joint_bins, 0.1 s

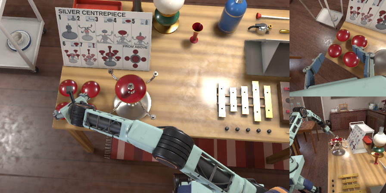R joints -67 48 0 73 -26 29 47, 383 666 162, 40 39 -83, 65 -76 -4, 110. Torso joints 340. Base. Camera -19 340 1381, 35 1 -94, 5 -100 1

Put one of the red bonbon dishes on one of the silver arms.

123 133 123 129 123 117 130 204 128 128 128 128
